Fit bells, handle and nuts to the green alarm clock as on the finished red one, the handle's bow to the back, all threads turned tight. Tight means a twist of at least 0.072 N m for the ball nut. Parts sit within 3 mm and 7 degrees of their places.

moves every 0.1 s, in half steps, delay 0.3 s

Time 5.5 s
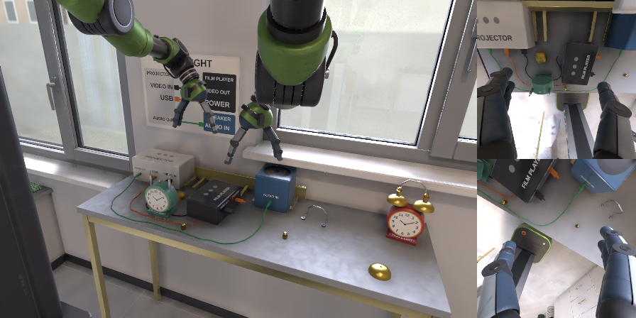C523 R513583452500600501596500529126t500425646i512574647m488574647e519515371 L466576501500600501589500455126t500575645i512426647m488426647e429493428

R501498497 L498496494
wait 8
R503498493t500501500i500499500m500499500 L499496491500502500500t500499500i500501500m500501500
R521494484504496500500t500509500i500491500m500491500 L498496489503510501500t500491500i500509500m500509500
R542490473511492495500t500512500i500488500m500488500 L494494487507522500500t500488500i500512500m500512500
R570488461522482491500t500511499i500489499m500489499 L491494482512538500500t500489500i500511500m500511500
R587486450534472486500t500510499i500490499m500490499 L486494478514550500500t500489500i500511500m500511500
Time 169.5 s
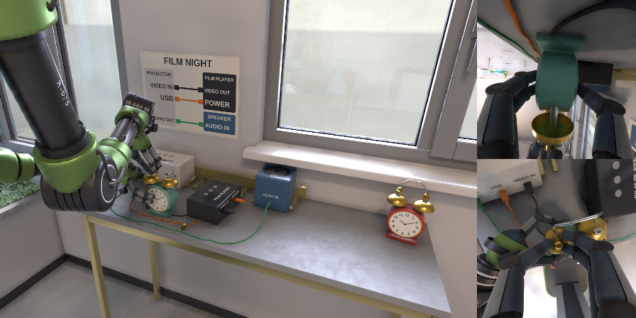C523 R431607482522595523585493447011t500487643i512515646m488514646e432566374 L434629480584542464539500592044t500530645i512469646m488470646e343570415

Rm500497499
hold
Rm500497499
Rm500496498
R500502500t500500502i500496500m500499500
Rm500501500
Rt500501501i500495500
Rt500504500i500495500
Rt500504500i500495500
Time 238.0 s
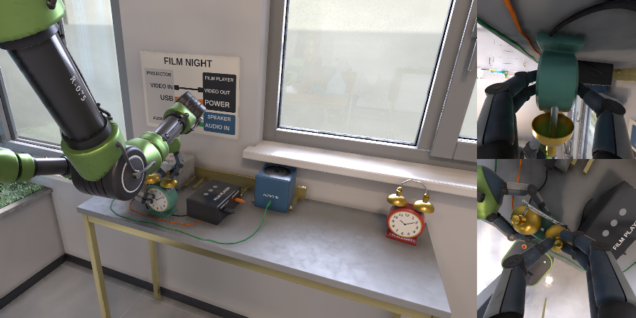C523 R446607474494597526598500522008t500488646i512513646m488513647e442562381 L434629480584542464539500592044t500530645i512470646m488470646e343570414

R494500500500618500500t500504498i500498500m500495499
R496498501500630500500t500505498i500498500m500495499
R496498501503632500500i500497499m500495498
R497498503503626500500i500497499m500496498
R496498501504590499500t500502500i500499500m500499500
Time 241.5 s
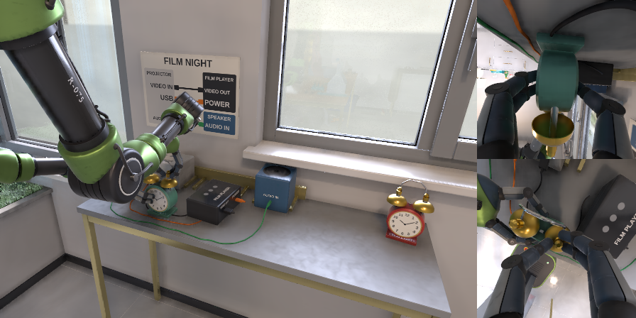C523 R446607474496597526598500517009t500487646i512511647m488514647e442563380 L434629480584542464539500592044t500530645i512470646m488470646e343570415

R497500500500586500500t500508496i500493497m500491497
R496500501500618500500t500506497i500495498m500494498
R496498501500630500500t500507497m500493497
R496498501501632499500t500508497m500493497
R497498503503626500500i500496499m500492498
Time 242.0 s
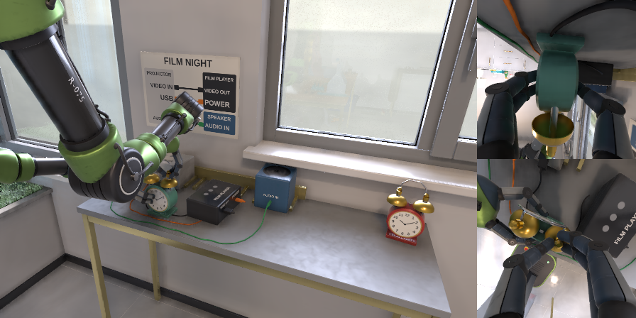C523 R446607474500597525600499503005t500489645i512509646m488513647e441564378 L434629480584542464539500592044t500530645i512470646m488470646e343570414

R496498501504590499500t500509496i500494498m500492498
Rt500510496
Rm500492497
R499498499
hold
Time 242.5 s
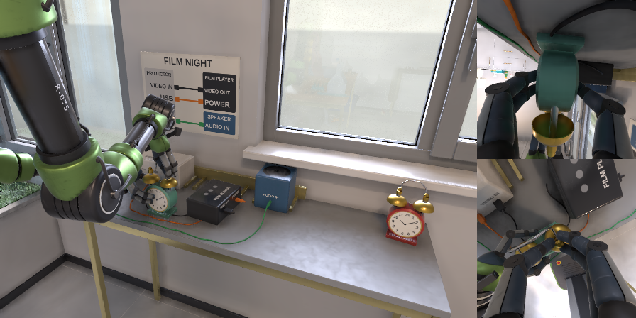C523 R446607475520597515564499423003t500490645i512508646m488511646e434567368 L434629480584542464539500592044t500530645i512470646m488470646e343570415

R499498499500500500500
R500500497t500505497i500497498m500494497
R499500496500494500500t500499500i500503500m500500499
R500502494500456500500t500494501i500507501m500503500
R502500493500414500500t500494501i500507501m500503501
R502500493500380500500t500494501i500506501m500503501
R504498496501370501500t500498500i500503500m500502500
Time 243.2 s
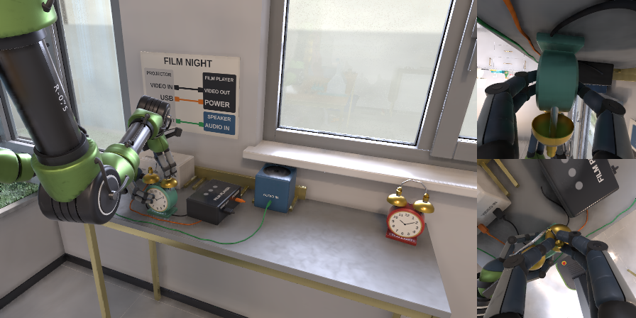C523 R446607475521597515559500419004t500489645i512509646m488512646e434567368 L434629480584542464540500592044t500530645i512470646m488470646e343570415

R504500499499366501500i500500499m500501500
R504498499499374501500t500505500i500495500m500495500
R503498497499410501500t500505500i500495500
Rt500505500i500495500m500494500
R500498497499484501500t500506500i500495500m500500499
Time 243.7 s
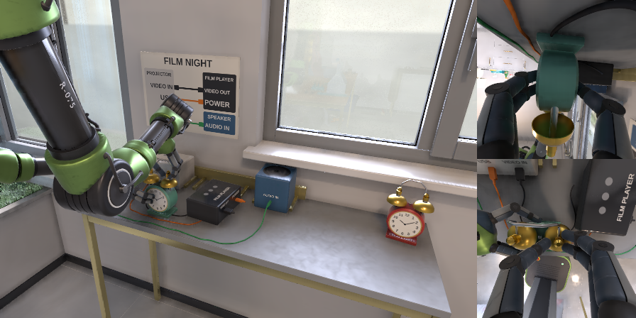C523 R446607474505597525599499484015t500483646i512516647m488515647e439565374 L434629480584542464539500592044t500530645i512470646m488470646e343570415

R500498500499502501500t500501500i500495500
R499500501500542500500t500503498i500498499m500495498
R496500501500586500500t500508496i500494497m500489497
R494500500500618500500t500512494i500494496m500488496
R494498500500630500500t500511495i500494497m500490497
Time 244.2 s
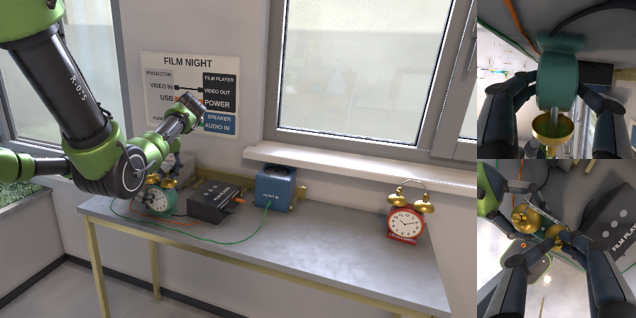C523 R446607474494597525597500523006t500489646i512511647m488513647e442562382 L434629480584542464539500592044t500530645i512470646m488470646e343570414

R496498501501632499500t500512495i500493497m500490496
R496498504501626499500t500509496i500494497m500492497
R497498503503590500500t500503499i500498499m500497499
R497498500503540500500t500499500i500501500m500501500
R499498496503472500500t500498500i500502500m500502500
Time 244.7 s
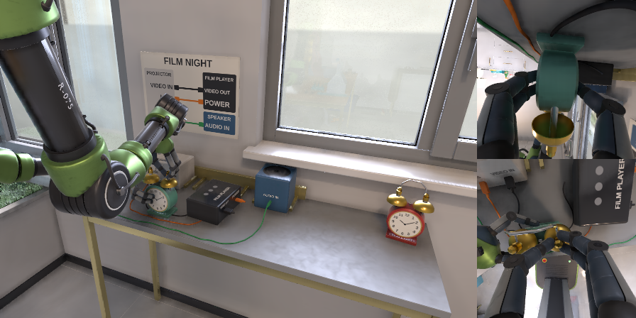C523 R446607474514597520585499448003t500490645i512509646m488510647e436567370 L434629480584542464539500592044t500530645i512470646m488470646e343570415

R500498494501416499500t500497500i500503500m500503500
R503500494500382500500t500497500m500503500
R504498496501370501500
R506498497500366503500
R504498499500374503500t500504500i500496500m500495500
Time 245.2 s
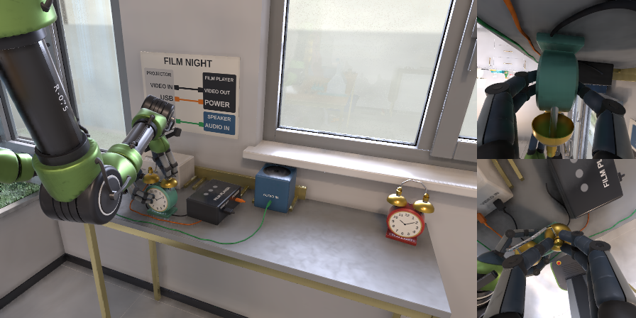C523 R446607474518597518574499432009t500487645i512512647m488513647e435567368 L434629480584542464539500592044t500530645i512470646m488470646e343570415

R503498500499410501500i500495500
Rt500505500m500494499
Rt500499500m500499499
R499498499500504500500t500505497i500496498m500494497
R499500499500542500500t500510495i500493497m500490496
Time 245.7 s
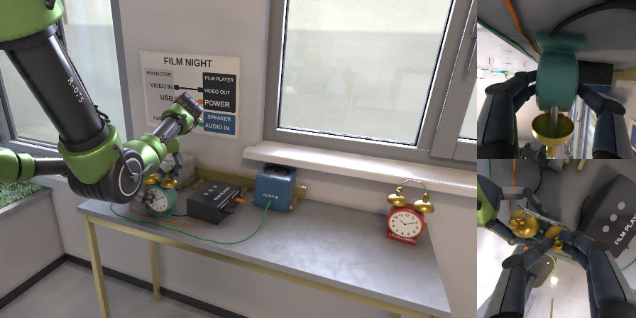C523 R446607474496597526599500517007t500488645i512511647m488513647e442563380 L434629480584542464539500592044t500530645i512470646m488470646e343570415

R496500499500586500500
R494498500499618499500
R494498500500630500500t500510496
R496498501501632499500t500511495i500493497m500490496
R496498501503626500500t500509497i500494498m500492497
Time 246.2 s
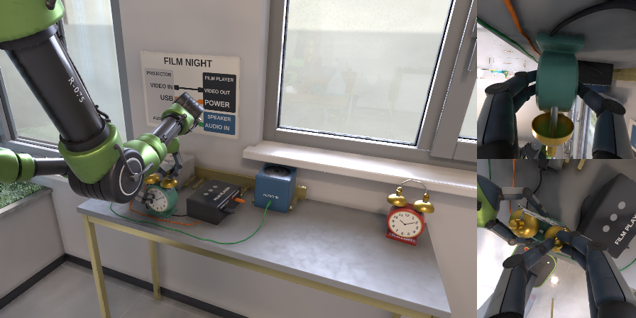C523 R446607474500597525600500503003t500489644i512508646m488511647e441564378 L434629480584542464539500592044t500530645i512470646m488470646e343570414

R496498501503590500500t500503499i500498499m500497499
R497498500503542500500t500499500i500501500m500501500
R499498496501472499500t500497500i500502500m500502500
R500500494500418500500t500497500i500503500m500503500
R502500493500382500500
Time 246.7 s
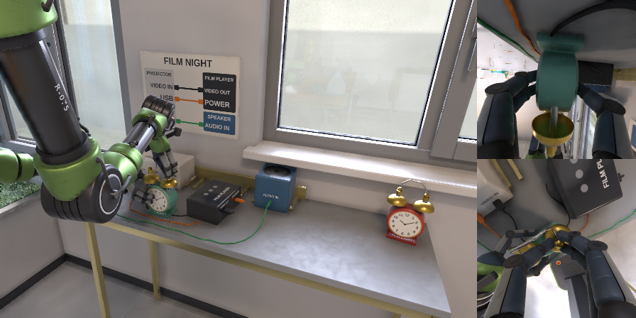C523 R446607475520597515564499423003t500490645i512508646m488511647e434567368 L434629480584542464540500592044t500530645i512470646m488470646e343570414

R504498496501368501500t500499500i500501499
R504498496501366501500
R504498499500374503500t500503501m500495500
R501498499499412501500i500501501m500494500
R501498499499454501500t500504501m500494500
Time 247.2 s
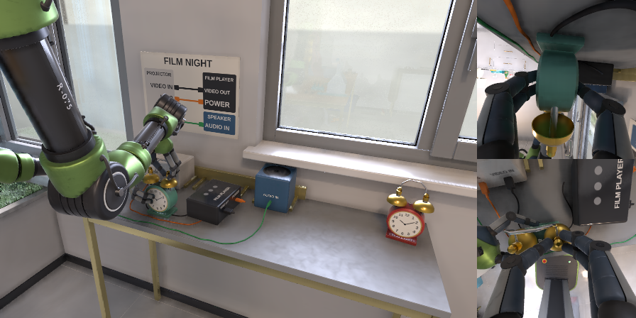C523 R446607474510597523594499465010t500486645i512513647m488515647e437566372 L434629480584542464539500592044t500530645i512470646m488470646e343570415

Rt500502499i500499500m500497499
R500500500499504501500t500507496i500494498m500492496
R499500501497544500500t500513493i500490496m500488494
R497500503499586499500t500512494m500489495
R496498501499618499500t500509496i500495498m500492497
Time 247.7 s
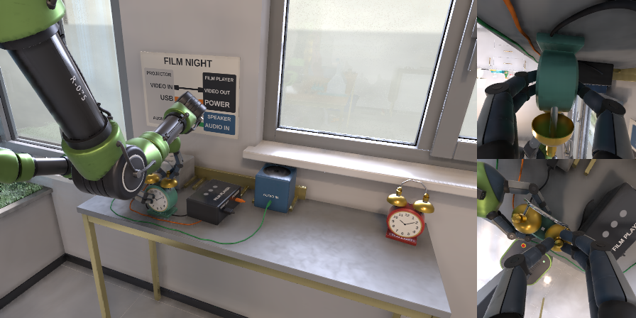C523 R446607474494597525597500523008t500488646i512514647m488513648e442562381 L434629480584542464539500592044t500530645i512470646m488470646e343570414

R496498501501630499500i500495498
R497498503503632500500t500510495i500494497m500491496
R497498503503626500500t500511495
R497498500503590500500t500507496i500496498m500494497
R496498499503540500500t500499499i500502500m500499499
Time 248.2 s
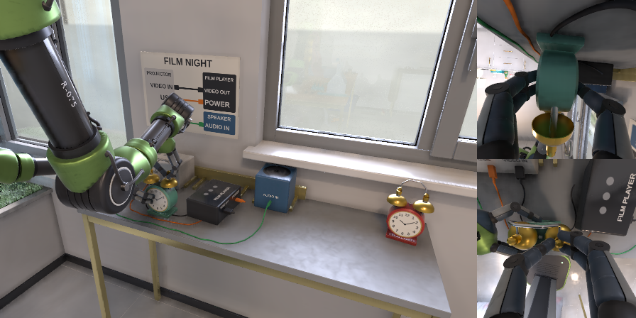C523 R446607474509597522594499465003t500490644i512510646m488510646e438566373 L434629480584542464539500592044t500530645i512470646m488470646e343570414

R499498496501472499500t500494501i500505501m500503500
R500500494501416499500t500493502i500505501m500503500
R503500494500382500500t500494502i500503501m500503501
R504500496501370501500t500498501
R506498497500366503500
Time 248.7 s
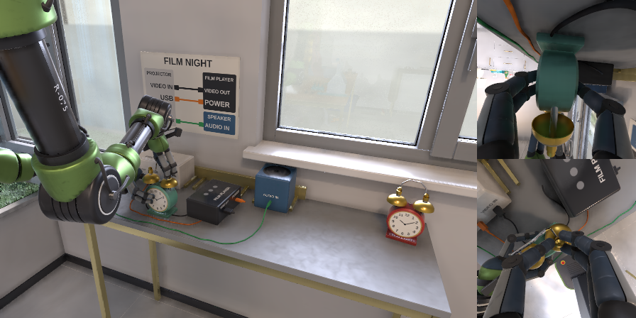C523 R446607475520597516563500423007t500488644i512513646m488512646e434567368 L434629480584542464540500592044t500530645i512470646m488470646e343570415

R506498497500372503500t500505500i500496500m500495500
R503498497499410501500t500506500i500495500m500494500
Rt500506500i500495500m500494500
R499498499497484500500i500495500m500500499
R499500499499502501500t500500499i500494500
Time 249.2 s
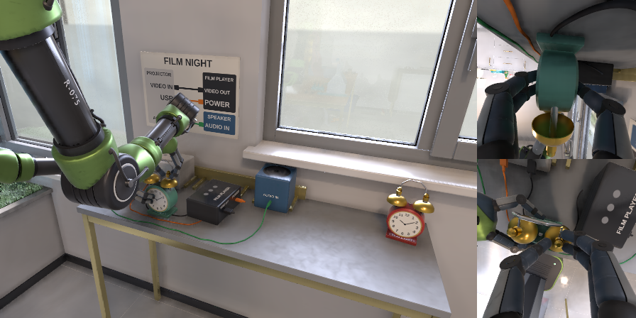C523 R446607474500597526600499503013t500485646i512515647m488514647e440564378 L434629480584542464539500592044t500530645i512470646m488470646e343570415

R497500500500542500500t500500499i500494500
R497500500500586500500t500505499i500498499m500495499
R494500500499618499500t500511496i500496497m500491497
R494500500500630500500t500515493i500493495m500486495
R496498501501634499500t500516492i500491495m500486494
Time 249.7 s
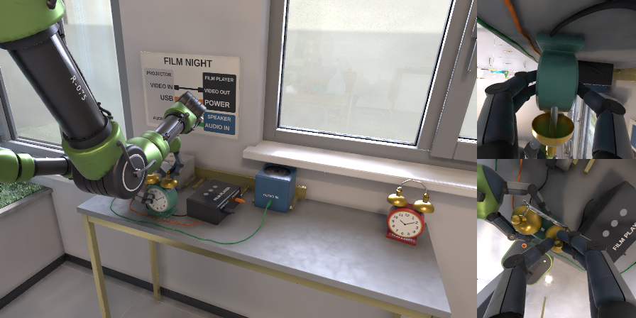C523 R446607474496597525598500517006t500488646i512508647m488514647e442563381 L434629480584542464539500592044t500530645i512470646m488470646e343570414

R496498501503626500500t500514493i500492496
R497498500504590499500i500493497
R497498500i500496498m500485494
Ri500497499m500488495
hold
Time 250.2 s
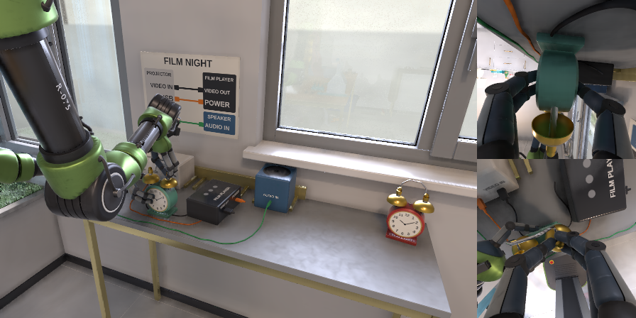C523 R446607475518597517574499433000t500491645i512504645m488513647e435567369 L434629480584542464540500592044t500530645i512470646m488470646e343570414

R501498496500502500500
hold
hold
R501500496t500510495i500499499m500491496
R503502494500494500500t500503499i500501500m500497499
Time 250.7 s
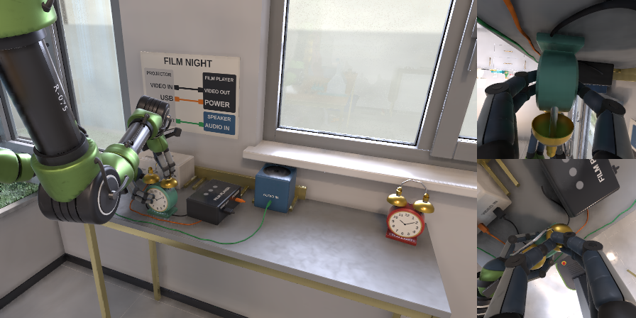C523 R446607475521597515559499419000t500492644i512500643m488512646e434567368 L434629480584542464540500592044t500530645i512470646m488470646e343570415

R504502493500458500500t500499500m500501500
R506502492500414500500t500498500i500503501m500502500
R506502492500380500500t500497499i500505501m500504500
R504502493499368501500t500497500i500507502m500504500
R506502494499366501500t500498500i500507502
R504500496499372501500t500498501i500506505m500496500
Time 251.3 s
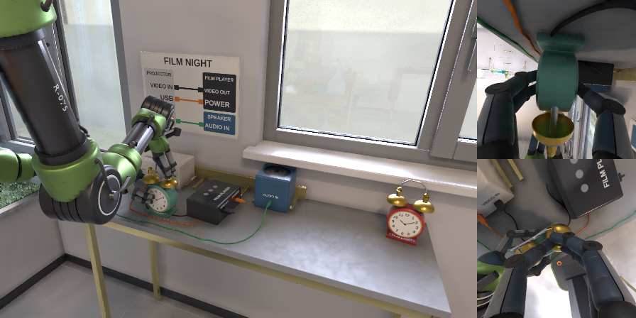C523 R446607474518597518573499432000t500490645i512498642m488513646e435567368 L434629480584542464540500592044t500530645i512470646m488470646e343570415

R504500496500410503500
Ri500503504
R500502497499486501500t500501500i500504502m500499500
R500502497497504500500t500506497i500500499m500496498
R497502497497542500500t500512495i500495497m500492496
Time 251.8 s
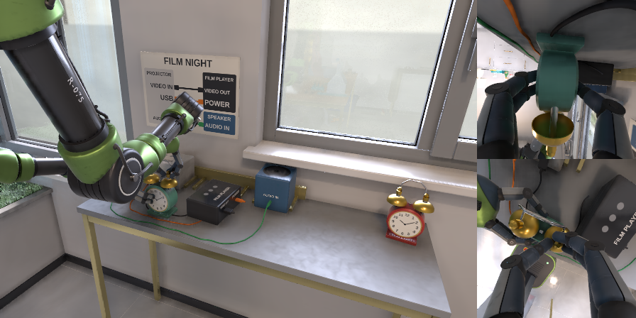C523 R446607474496597526599499517005t500486645i512503644m488513647e442563380 L434629480584542464540500592044t500530645i512470646m488470646e343570415

R496500499499586499500t500513494i500492496m500489495
R496500499500618500500
R496500499501632499500i500495498
R497498503503634500500m500491497
R499498504503628500500t500508497m500494498
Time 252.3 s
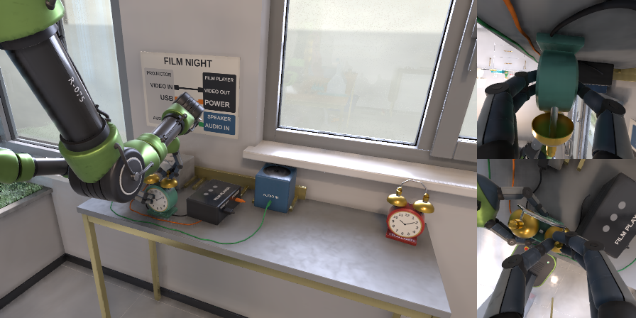C523 R446607474500597525600499503000t500489644i512502644m488512646e441564378 L434629480584541464540500592044t500530645i512470646m488470646e343570414

R500500503503592500500t500502499m500498499
R503502500503542500500t500499500i500504502m500501500
R504502496503474500500t500497500i500506502m500502500
R504502493503418500500i500507502m500503500
R504502493501382501500t500499500
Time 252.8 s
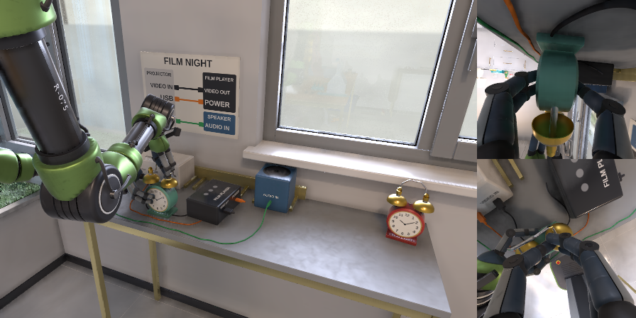C523 R446607474520597515564499423000t500491643i512493640m488510645e434567368 L434629480584541464539500592044t500530645i512470646m488470646e343570415

R504502496501370501500
R504502496500366503500
R504500496500374503500t500495502i500509507m500503501
R504500496499410501500t500500501i500509506m500499500
R501500496499454501500t500507498i500504503m500494499
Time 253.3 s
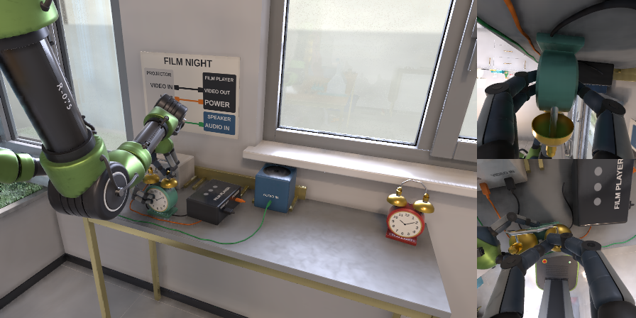C523 R446607474510597524594499465000t500488643i512495639m488513645e438566372 L434629480584542464539500592044t500530645i512470646m488470646e343570415

Rt500513494i500499499m500489496
R500502497499504501500
R500502497499542499500t500510496i500496499m500489496
R499502499499586499500
R496502499499620499500i500497500
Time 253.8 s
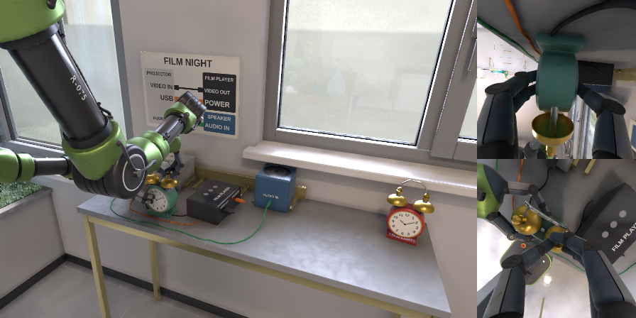C523 R446607474494597525597500523000t500489644i512499642m488513646e442562382 L434629480584541464540500592044t500530645i512470646m488470646e343570414

R496502499500632500500
R497502500503634500500t500510496
R496502501503628500500
R497500500504592501500i500502502m500488496
hold
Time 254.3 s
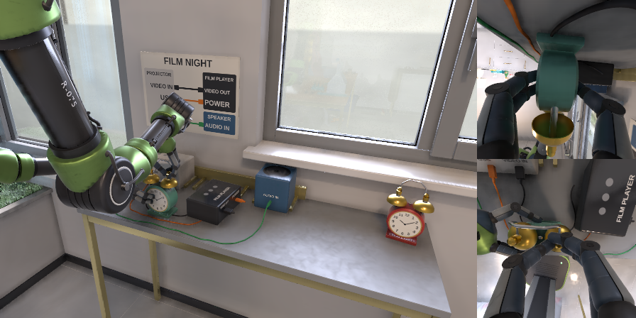C523 R446607474510597522594498466000t500490643i512495642m488513646e438566373 L434629480584542464540500592044t500530645i512470646m488470646e343570415

R497502497503516500500t500510496i500501501
hold
hold
R500506497t500508497m500491497
R501508496500496500500t500503499i500501500m500497499
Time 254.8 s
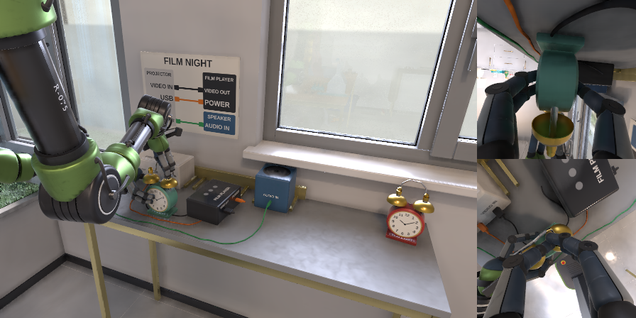C523 R446607475521597514559499419000t500491643i512493641m488512646e434567368 L434629480584542464540500592044t500530645i512469646m488470646e343570415

R502508493500458500500t500499500m500501500
R503508492500416500500t500498500i500503501m500502500
R503508492499382501500t500497500i500505501m500503500
R503506494500370503500t500499500m500503500
R503506494499366504500t500501500
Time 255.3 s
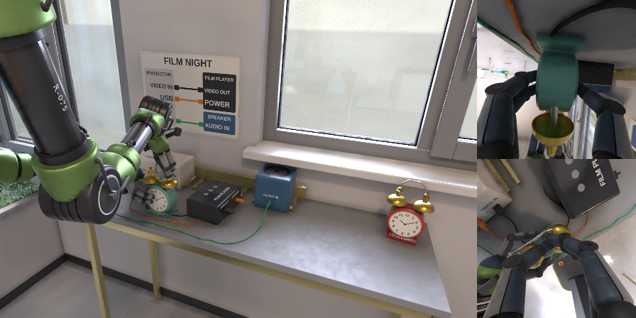C523 R446607474520597517568499427000t500489644i512493640m488513646e434567368 L434629480584541464540500592044t500530645i512470646m488470646e343570415

R503504494499374504500t500497501i500511507m500496500
R502502493500410503500i500510507
R500500494499454501500t500497501
Rt500502500i500507503m500498499
R501502496497504500500t500508497i500502501m500494497
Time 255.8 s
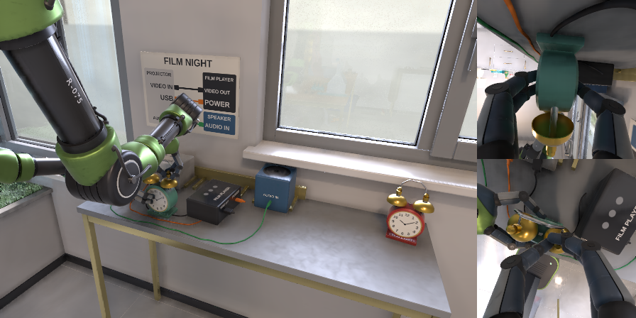C523 R446608474498597526599499511003t500486645i512497642m488515647e441564378 L434629480584542464540500592044t500530645i512469646m488470646e343570415

R500504497497544500500t500513494i500498498m500490495
R499504499499586499500t500512495i500497499m500489496
R496502499500620500500m500489496
R496502499501632499500
R497502500503636500500
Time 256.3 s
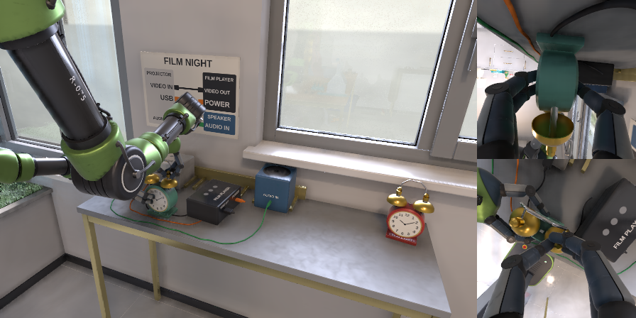C523 R446608474497597525599500511000t500489643i512497642m488513646e442562381 L434629480584541464540500592044t500530645i512469646m488469646e343570414

R499500501503628500500t500510496m500489496
R497500500504590501500i500502502
R497500500503548500500
Rt500510496i500504502m500487495
hold
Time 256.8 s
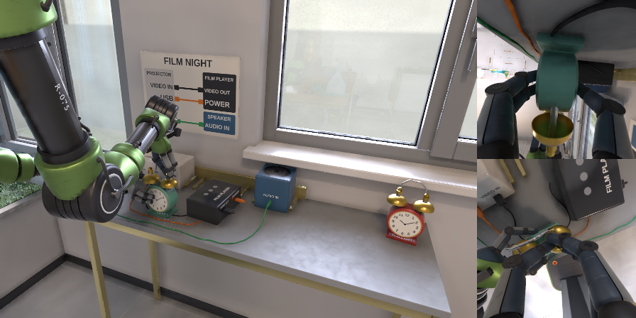C523 R446607475519597516568498427000t500491643i512493641m488513646e435567369 L434629480584541464540500592044t500530645i512469646m488469646e343570415

Rm500486495
R499500499500500500500
Rm500486494
Rm500485494
hold
Rt500508496i500503502m500487495
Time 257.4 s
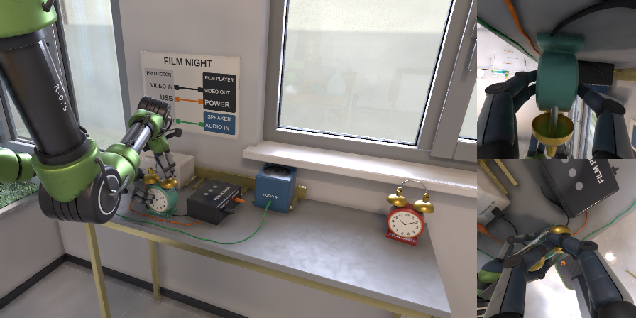C523 R446607475521597514559499420000t500491643i512493641m488513647e434567368 L434629480583542464540500592044t500530645i512470646m488469646e343570415

Rt500504499i500501501m500495498
R499502496503504500500t500499500i500501500m500501500
R499502496503494500500t500497500i500503500m500502500
R499502496501476499500t500496500i500505501m500503500
R499502496500454497500t500495500i500507501m500504500
R499500496500436494500t500493501i500521504m500504500
R500500497502424493500t500493502i500526506
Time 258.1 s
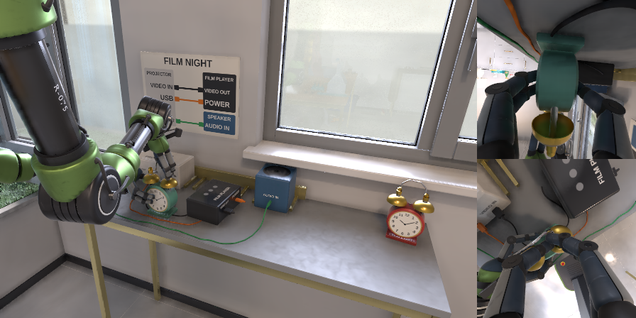C523 R446607475521597515561499421000t500489643i512493640m488516647e434567368 L434629480583542464540500592044t500530645i512469646m488469646e343570415

R500500497502416493500i500529507m500499500
R501498499502416493500i500523505
R501496501502418493500i500507502
R501496501501440496500i500496500
Ri500492500m500499500
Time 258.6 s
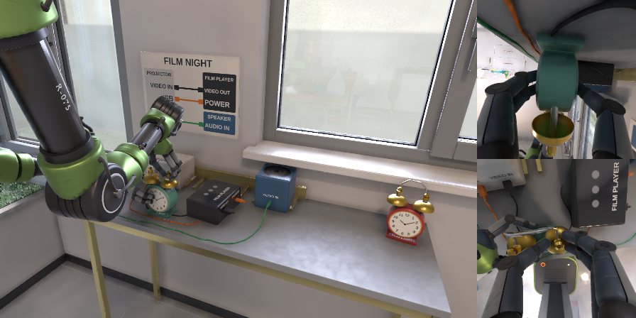C523 R446608474515596525592495461020t500482645i512520646m488519647e436567370 L434629480584542464540500592044t500530645i512470646m488470646e343570415

Ri500493500
hold
R500500500
hold
hold
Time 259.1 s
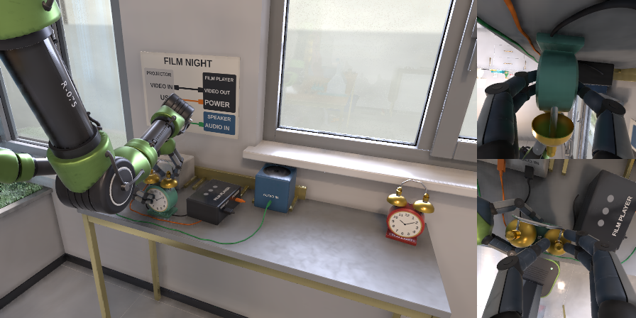C523 R446607475509595530600493493019t500482645i512518647m488517647e438565374 L434629480584542464540500592044t500530645i512470646m488470646e343570415

hold
Rt500503501i500495500m500496500
Rt500504501i500494500m500495500
Rt500505500i500494499m500495500
Rt500506500i500494500m500500499
Rt500506500i500494500
Rt500501499i500499499m500498499
Rt500510495i500491495m500490497
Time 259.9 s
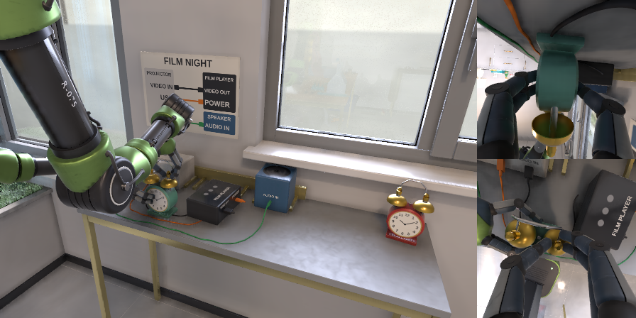C523 R447607475509595530599493492011t500485646i512512647m488515647e438565374 L434629480584542464540500592044t500530645i512470646m488470646e343570415

Rt500519490i500483492m500483494
R500498500500502500500t500525485i500478489m500478490
R500498500501514499500t500518490i500490495m500482493
R501498501501528499500m500481493
R503498500500540500500t500520489i500494497m500479491
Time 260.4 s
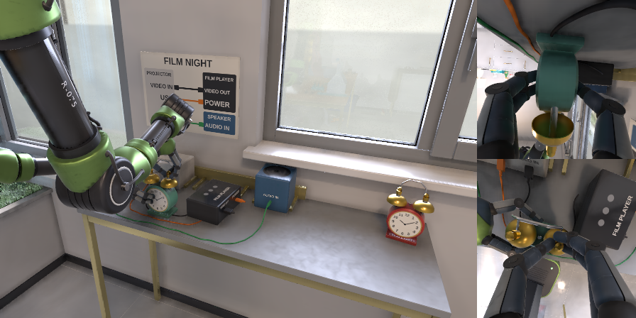C523 R446608475509595530599493492000t500490644i512501643m488514646e438565374 L434629480584542464539500592044t500530645i512469646m488470646e343570415

R501498499500544500500t500522488i500493496m500477490
R501498499500544500500m500476489
R501498499500544500500i500493496
R501498499500544500500
R501498499501546499500
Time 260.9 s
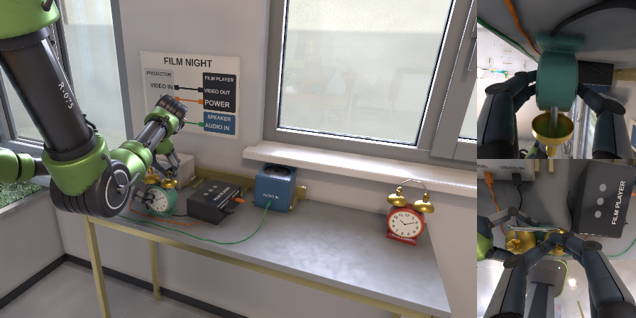C523 R447607475516595527595493470000t500491644i512497641m488514647e437566372 L434629480584541464539500592044t500530645i512469646m488470646e343570415

R501498499501546499500
R499498499503542500500
R500498497501530501500
R500500497m500474487
R501500499500506500500
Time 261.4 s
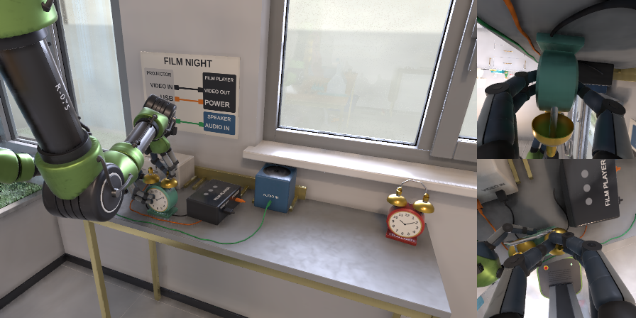C523 R447607475524595520580492441000t500491644i512497641m488514647e435567369 L434629480584541464540500592044t500530645i512470646m488470646e343570415

hold
hold
Rt500516492i500495497m500481492
Rt500505498i500498499m500494498
Rt500499500i500501500m500501500
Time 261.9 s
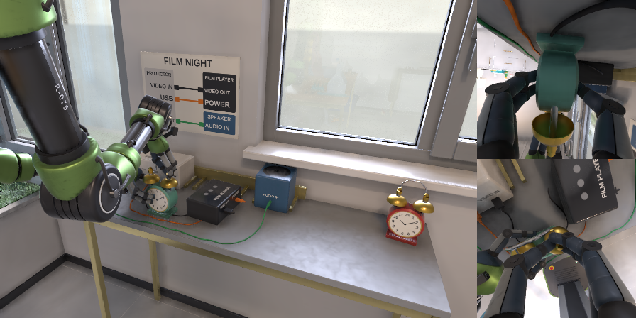C523 R447607475526595518574493433000t500491644i512497641m488513646e434567369 L434629480584542464539500592044t500530645i512470646m488470646e343570415

Rt500498500i500502500m500502500
Rt500497500i500504501m500503500
Rt500497500i500505501m500504500
Ri500505501
Rm500501500
Rm500498500
hold
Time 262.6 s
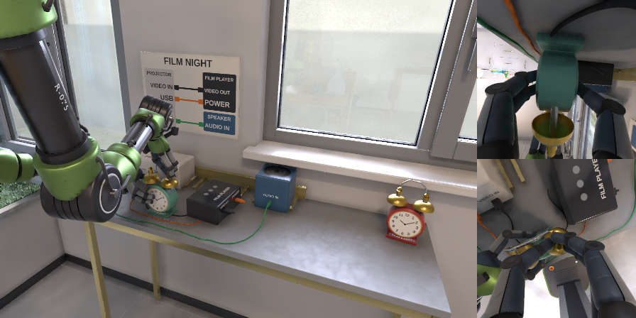C523 R447607475526595518574493433006t500487644i512501642m488518647e434567369 L434629480584542464539500592044t500530645i512469646m488470646e343570415

Rt500498500i500508502
Rt500497501i500510503
Rt500497501i500510504
Ri500507503
hold
Rt500499500i500503500
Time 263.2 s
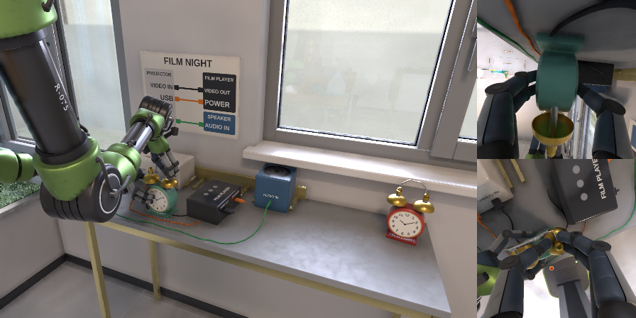C523 R447607475526595518574493433013t500484645i512511644m488517647e434567369 L434629480584542464539500592044t500530645i512470646m488470646e343570415

R499498499500498500500i500502500
R500498497500484500500
R500500497500466500500
R500500497500444500500
R500500497500428500500
R500498497500418500500
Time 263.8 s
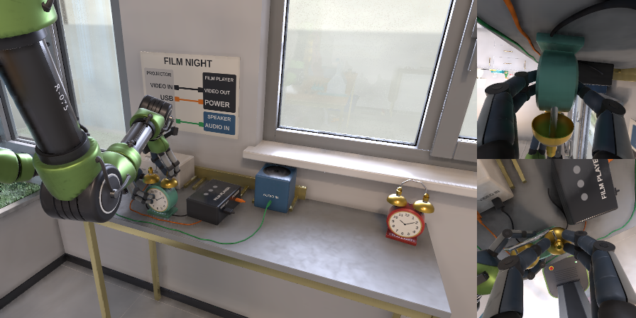C523 R447607475525595519575493435017t500482645i512517646m488517647e434567369 L434629480584542464539500592044t500530645i512470646m488470646e343570415

R499498499499418501500
R500498500499442501500
R500500500499470501500
hold
hold
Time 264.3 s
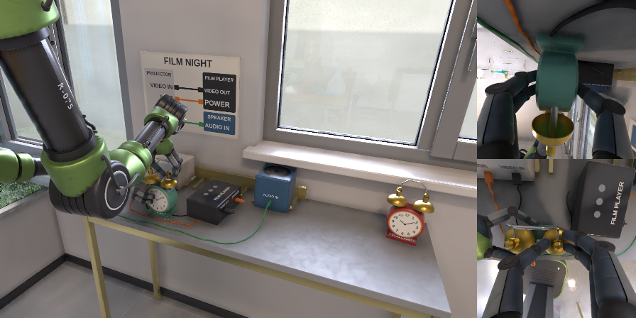C523 R447607475514595529598492480018t500482645i512517646m488517647e437566372 L434629480584542464539500592044t500530645i512470646m488470646e343570415

hold
hold
Rt500504500i500496500m500496500
Rm500495500
Rt500504500i500496500m500495500
Rt500504500i500495500m500500499
